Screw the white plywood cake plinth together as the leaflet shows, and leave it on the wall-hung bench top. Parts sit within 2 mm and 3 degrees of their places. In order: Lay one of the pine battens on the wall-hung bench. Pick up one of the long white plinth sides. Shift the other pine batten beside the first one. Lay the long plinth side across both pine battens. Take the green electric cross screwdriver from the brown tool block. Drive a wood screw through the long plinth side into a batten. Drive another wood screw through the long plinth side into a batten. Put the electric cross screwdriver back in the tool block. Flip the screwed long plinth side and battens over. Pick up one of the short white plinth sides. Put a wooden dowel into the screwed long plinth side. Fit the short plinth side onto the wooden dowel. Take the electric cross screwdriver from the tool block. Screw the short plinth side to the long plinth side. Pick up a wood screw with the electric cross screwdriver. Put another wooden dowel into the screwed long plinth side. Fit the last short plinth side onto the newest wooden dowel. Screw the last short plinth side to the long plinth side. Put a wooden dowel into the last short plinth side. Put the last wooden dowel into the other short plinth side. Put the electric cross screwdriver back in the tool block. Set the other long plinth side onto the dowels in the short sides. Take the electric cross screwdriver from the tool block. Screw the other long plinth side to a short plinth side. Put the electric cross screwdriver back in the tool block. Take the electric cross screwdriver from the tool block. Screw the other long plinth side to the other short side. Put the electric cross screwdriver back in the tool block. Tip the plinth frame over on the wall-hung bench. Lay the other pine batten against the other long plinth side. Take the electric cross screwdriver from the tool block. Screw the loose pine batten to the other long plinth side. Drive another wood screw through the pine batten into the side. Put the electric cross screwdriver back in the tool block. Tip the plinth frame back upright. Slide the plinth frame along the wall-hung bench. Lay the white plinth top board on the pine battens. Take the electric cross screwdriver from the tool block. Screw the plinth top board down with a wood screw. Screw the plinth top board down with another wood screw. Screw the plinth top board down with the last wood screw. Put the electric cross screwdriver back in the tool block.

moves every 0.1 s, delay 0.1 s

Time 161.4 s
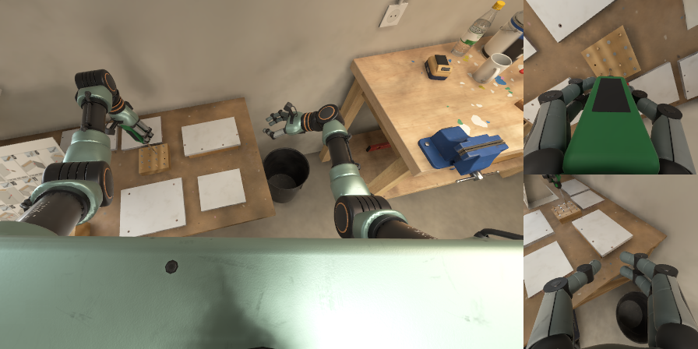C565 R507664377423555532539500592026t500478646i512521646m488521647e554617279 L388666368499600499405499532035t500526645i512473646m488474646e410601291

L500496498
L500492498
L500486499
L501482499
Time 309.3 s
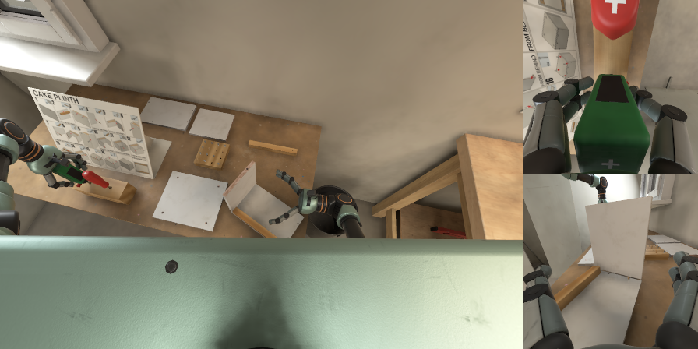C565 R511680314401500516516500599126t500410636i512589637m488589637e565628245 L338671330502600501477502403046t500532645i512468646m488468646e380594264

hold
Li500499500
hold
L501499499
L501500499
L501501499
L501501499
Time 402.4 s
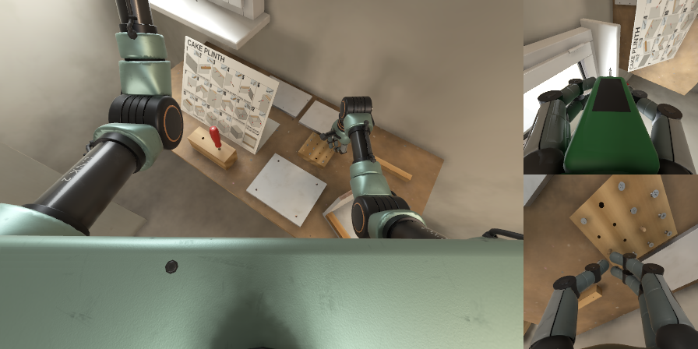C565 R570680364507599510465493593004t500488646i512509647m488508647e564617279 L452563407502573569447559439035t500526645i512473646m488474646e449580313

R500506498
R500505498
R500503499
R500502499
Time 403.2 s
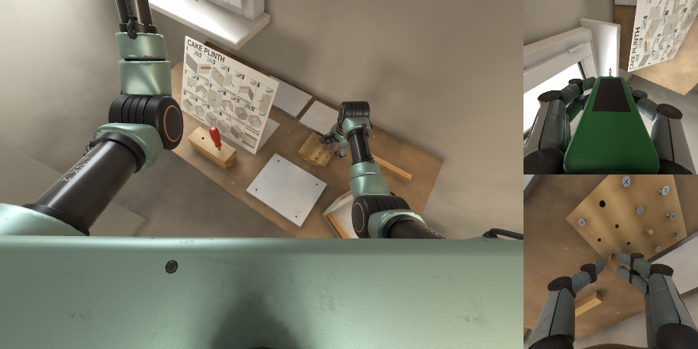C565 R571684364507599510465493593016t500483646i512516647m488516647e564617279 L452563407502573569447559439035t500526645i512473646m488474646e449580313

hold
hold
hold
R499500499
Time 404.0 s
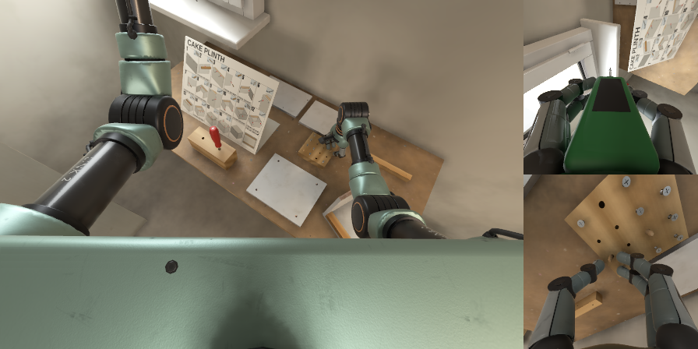C565 R571685364507599510465493593016t500483646i512516647m488516647e564617279 L452563407502573569447559439035t500526645i512473646m488474646e449580313

hold
hold
hold
hold
hold
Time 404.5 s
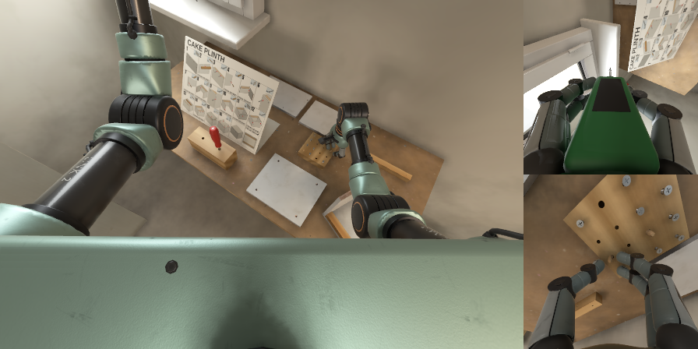C565 R571685364507599510465493593016t500483646i512516647m488516647e564617279 L452563407502573569447559439035t500526645i512473646m488474646e449580313

Rt500505500i500495500m500494500
hold
Rt500505500i500495500m500494500
Rt500505500i500495500m500494500
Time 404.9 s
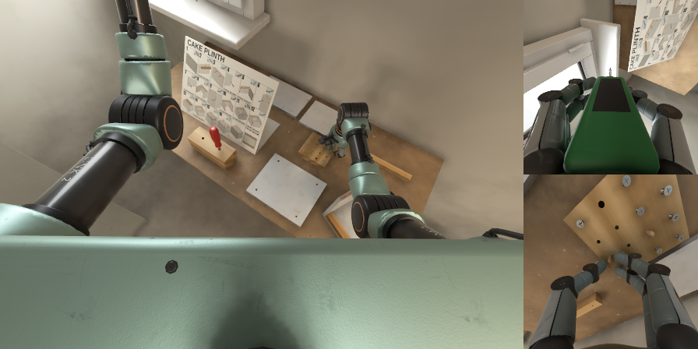C565 R570685364507599510465493593008t500487646i512513647m488512647e564617279 L452563407502573569447559439035t500526645i512473646m488474646e449580313

Rt500501500i500495500m500494500
Ri500495500m500494500
Rt500502499m500498499
Rt500506498i500498498m500498498
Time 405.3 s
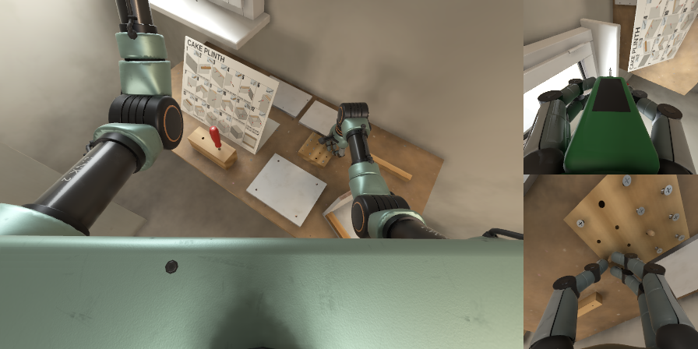C565 R571685364507599510465493593003t500487646i512509647m488505647e564617279 L452563407502573569447559439035t500526645i512473646m488474646e449580313

Rt500507497i500497498m500498498
Rt500506498
Rt500506498
hold
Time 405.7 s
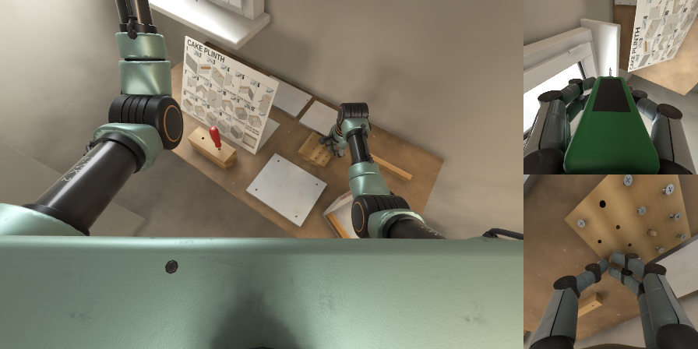C565 R571685364507599510465493593000t500489646i512509647m488504645e564617279 L452563407502573569447559439035t500526645i512473646m488474646e449580313

hold
hold
hold
R499499500
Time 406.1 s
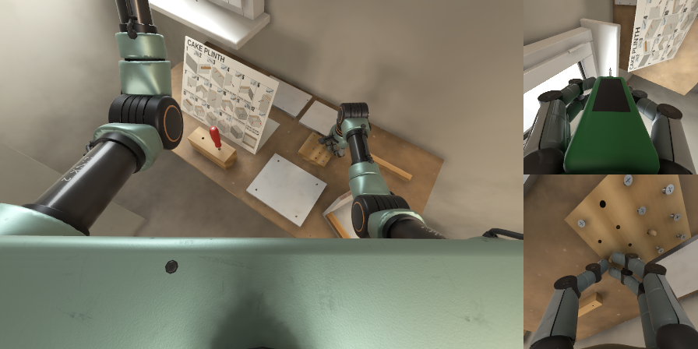C565 R571685364507599510465493593000t500489646i512509647m488503645e564617279 L452563407502573569447559439035t500526645i512473646m488474646e449580313

hold
hold
hold
R499497500t500504498i500497499
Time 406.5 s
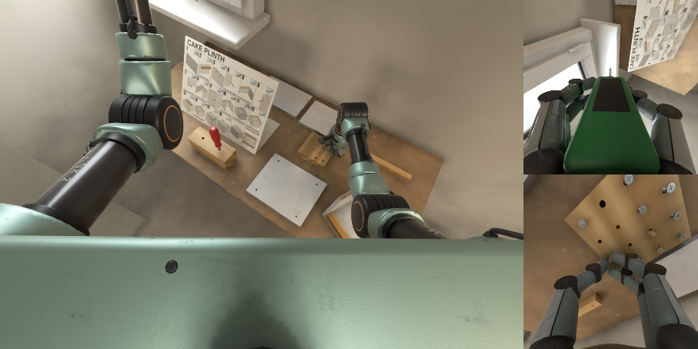C565 R570685365507599510465493593000t500489646i512509647m488503645e564617279 L452563407502573569447559439035t500526645i512473646m488474646e449580313

R499494501t500505498i500496499
R500491500m500499500
R500489499
R500486498t500501500
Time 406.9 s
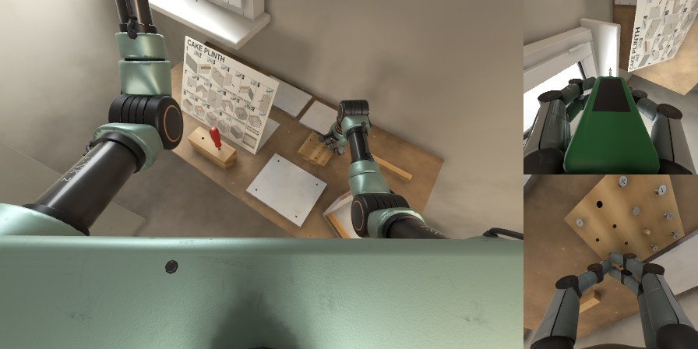C565 R570683365507599510465493593000t500493644i512506646m488504645e564617280 L452563407502573569447559439035t500526645i512473646m488474646e449580313

R500483499
R500485498t500502500i500499500
R500488499t500503499i500498499m500498499
R500491499
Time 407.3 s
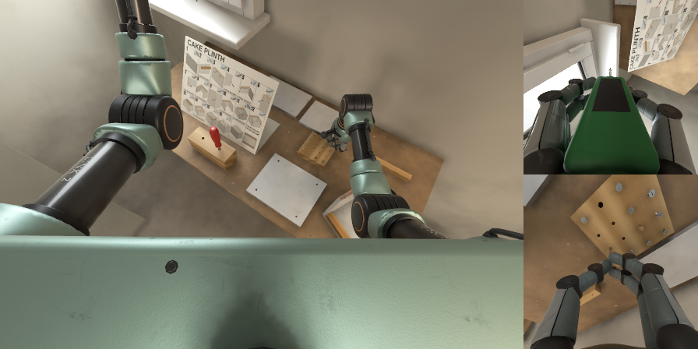C565 R570677365507599510465493593000t500493645i512505646m488504646e564617279 L452563407502573569447559439035t500526645i512473646m488474646e449580313

R500493499
Rt500501499i500499500m500499500
Ri500500501
Rt500501500
hold
Rt500503499i500498499m500497499
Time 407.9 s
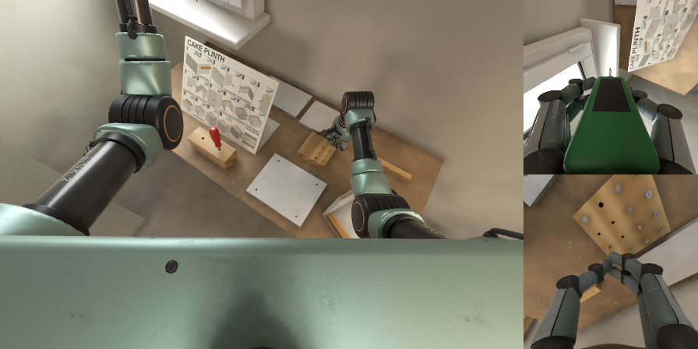C565 R570675365507599510465493593000t500494645i512505646m488503646e564617279 L452563407502573569447559439035t500526645i512473646m488474646e449580313

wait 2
R500499499500497500500t500500499i500501500m500501500
R500500499500494500500t500493501i500507501m500508501
R500500499500491500500t500490501i500511501m500512501
R500501499500488500500t500490501m500511501
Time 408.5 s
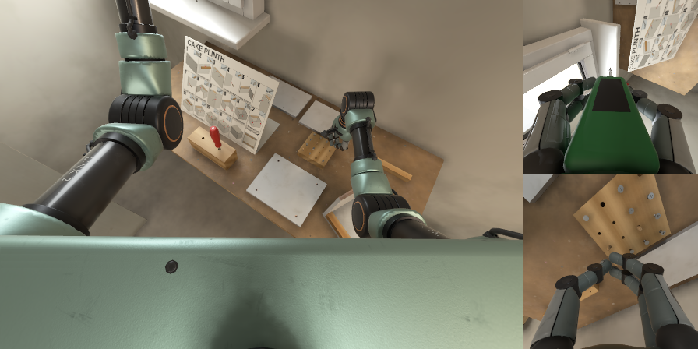C565 R570675365506599510459493591000t500491645i512507646m488506646e564617279 L452563407502573569447559439035t500526645i512473646m488474646e449580313

R500502499500485500500i500507500
R499503499500483500500i500503500
R499503499501483500500
R500502499501483500500
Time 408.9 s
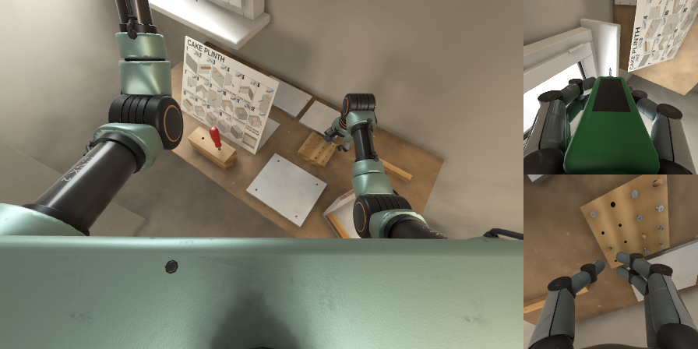C565 R570677365504599511440494580016t500483645i512516647m488515647e565617279 L452563407502573569447559439035t500526645i512473646m488474646e449580313

R500502499500482500500
R499502499500482500500
R500502499500483500500
R500503499500483500500
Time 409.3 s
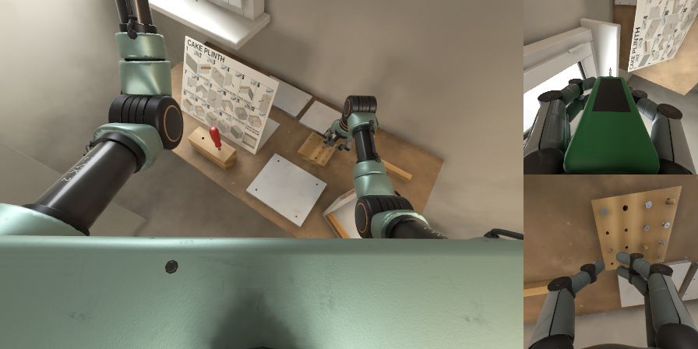C565 R570679366501599512420493559016t500483645i512516647m488515647e566617278 L452563407502573569447559439035t500526645i512473646m488474646e449580313

R500502499500483500500
R499502499500483500500
R499503499500485500500
R499504499500487500500
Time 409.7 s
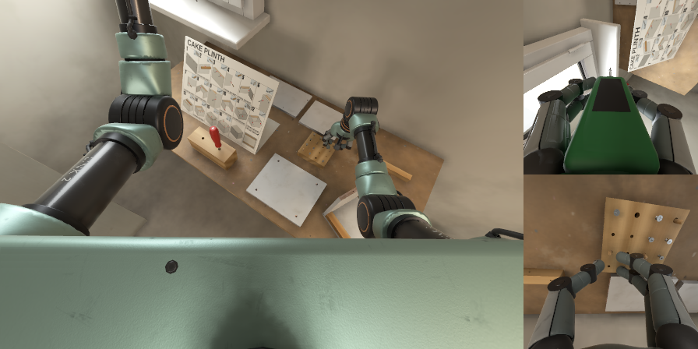C565 R569680366498599512409493540016t500483645i512516647m488515647e567617279 L452563407502573569447559439035t500526645i512473646m488474646e449580313

R500505499501492500500
R500505499
R500505498500499500500
R499504499
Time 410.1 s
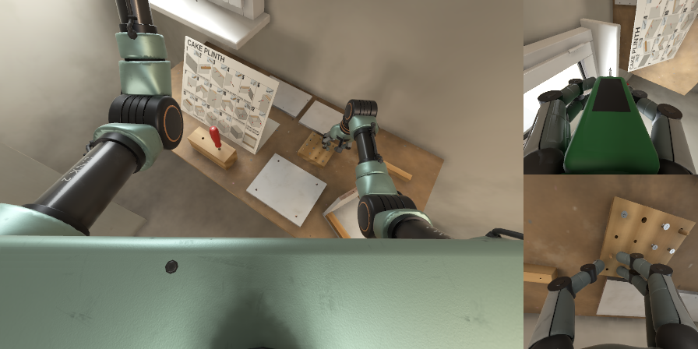C565 R569683366497599512405493531016t500483645i512516647m488515647e567617279 L452563407502573569447559439035t500526645i512473646m488474646e449580313

R499502499
R500501499
hold
hold
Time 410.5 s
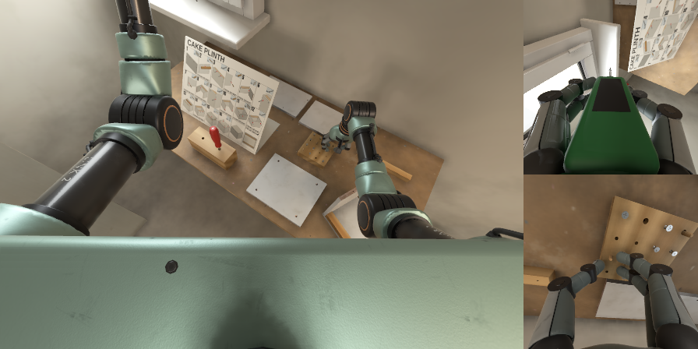C565 R569684366497599512405493531016t500483645i512516647m488515647e567617280 L452563407502573569447559439035t500526645i512473646m488474646e449580313

hold
hold
hold
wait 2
R500499498
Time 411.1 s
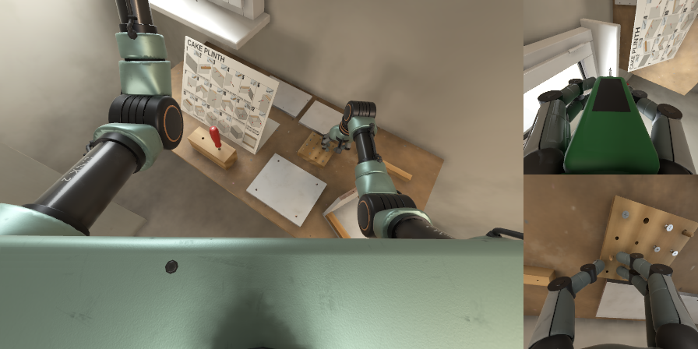C565 R569684366497599512405493531016t500483645i512516647m488515647e567617280 L452563407502573569447559439035t500526645i512473646m488474646e449580313

hold
R500499498
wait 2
R499499499
R499500499
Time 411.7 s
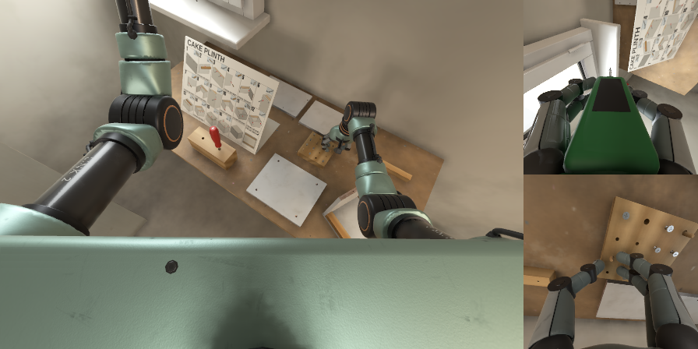C565 R569684366497599512405493531016t500483645i512516647m488515647e567617279 L452563407502573569447559439035t500526645i512473646m488474646e449580313

R499500499
R499500499
R499500499
hold
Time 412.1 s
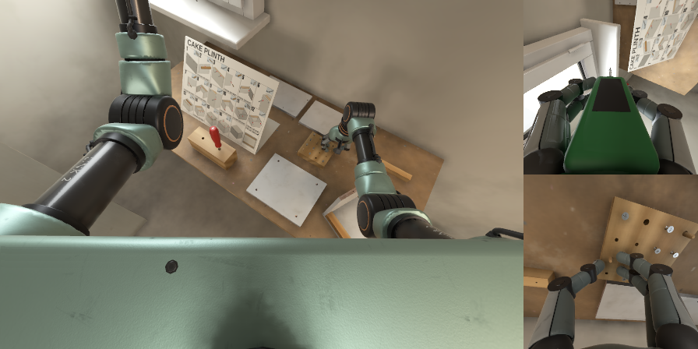C565 R569685366497599512405493531016t500483645i512516647m488515647e567617279 L452563407502573569447559439035t500526645i512473646m488474646e449580313

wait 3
R500499498t500505500i500495500m500494500
hold
Rt500505500i500495500m500494500
Rt500505500i500495500m500494500
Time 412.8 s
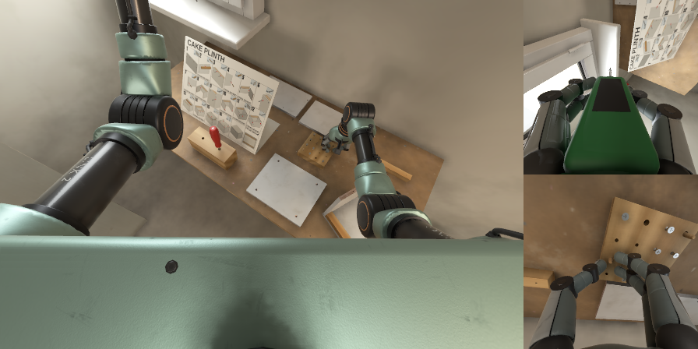C565 R569685366497599512405493531009t500486646i512512647m488511647e567617279 L452563407502573569447559439035t500526645i512473646m488474646e449580313

Rt500505500i500495500m500494500
Rt500506500i500495500
Rt500506500i500495500
Rt500503499i500498499m500497499
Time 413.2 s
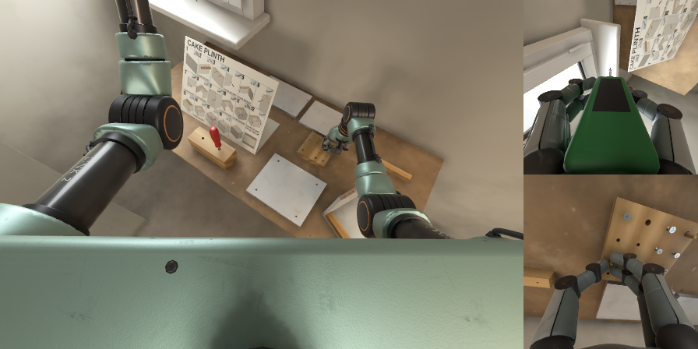C565 R569685366497599512405494531000t500490646i512507647m488505647e567617280 L452563407502573569447559439035t500526645i512473646m488474646e448580313

Rt500506497i500496498m500495498
Rt500506497i500495498m500495498
hold
Rt500505498m500495498
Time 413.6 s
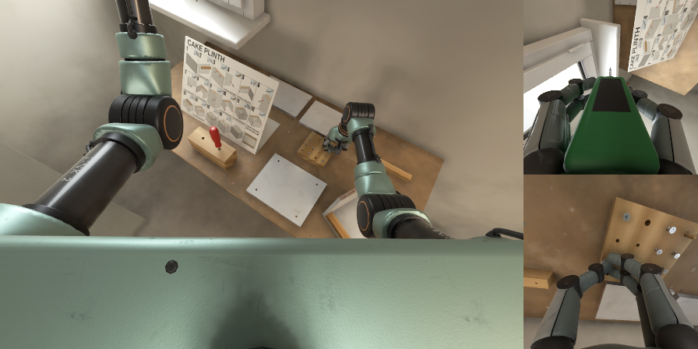C565 R569685366497599511405493531000t500494645i512502645m488503646e567617279 L452563407502573569447559439035t500526645i512473646m488474646e449580313

hold
hold
hold
hold
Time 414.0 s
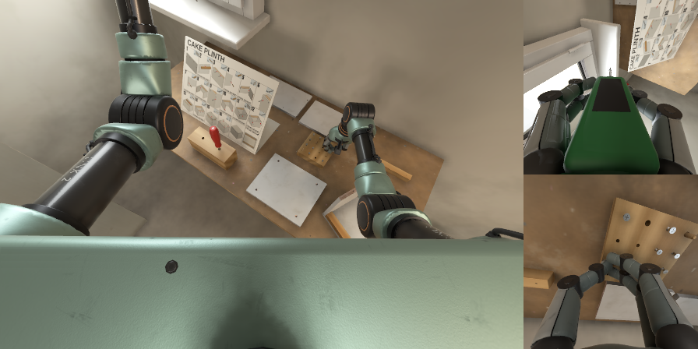C565 R569685366497599512405493531000t500494645i512502646m488502646e567617279 L452563407502573569447559439035t500526645i512473646m488474646e449580313

hold
hold
hold
Rt500503499i500499500m500497499
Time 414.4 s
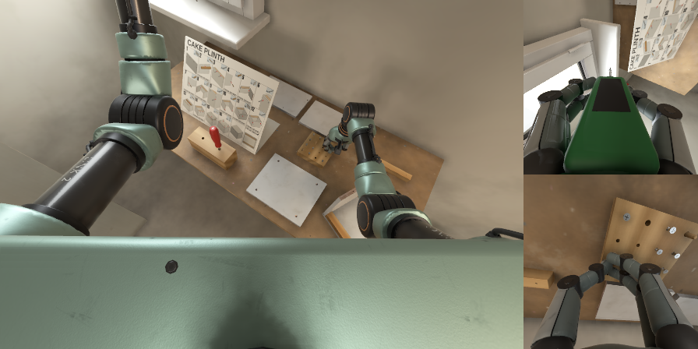C565 R569685366497599512405493531000t500494645i512502646m488502646e567617279 L452563407502573569447559439035t500526645i512473646m488474646e449580313

Rt500498500i500505500m500504500
Rt500491501i500511501m500511501
Rt500489501i500513501m500513501
hold
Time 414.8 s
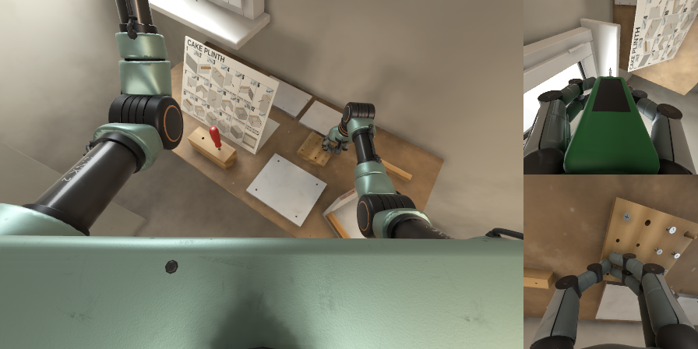C565 R569685366497599512405493531001t500490645i512508646m488508646e567617279 L452563407502573569447559439035t500526645i512473646m488474646e449580313

Rt500493500m500506500
Rt500498500
hold
hold
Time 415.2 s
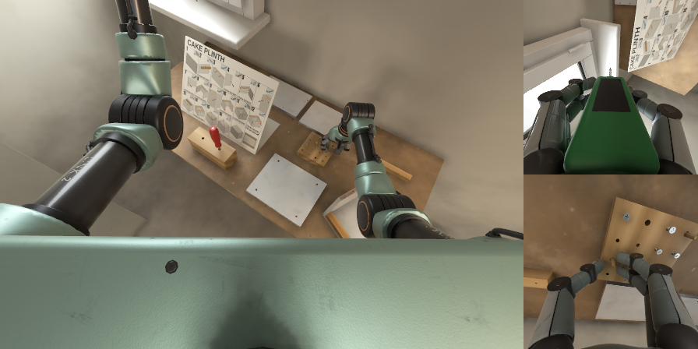C565 R569685366497599512405493531016t500482646i512515647m488516647e567617279 L452563407502573569447559439035t500526645i512473646m488474646e449580313

R500498499
R500497499
R500496499
R500496499
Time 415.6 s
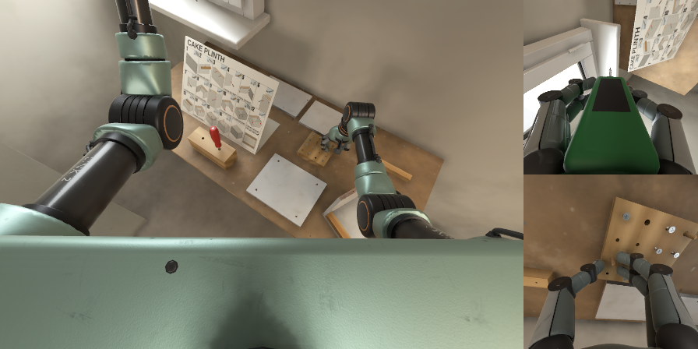C565 R569685366497599512405493531016t500483646i512516647m488516647e567617279 L452563407502573569447559439035t500526645i512473646m488474646e449580313

hold
R499497499
hold
hold
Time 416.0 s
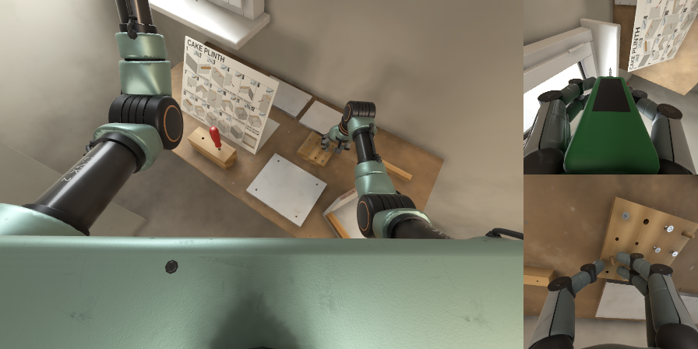C565 R569684366497599512405493531016t500483646i512516647m488516647e567617279 L452563407502573569447559439035t500526645i512473646m488474646e449580313

R500499498
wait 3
R500499499500499500500t500501500i500499500m500499500
R500499500500497500500
R499499501500495500500t500501500
R499499501500494500500
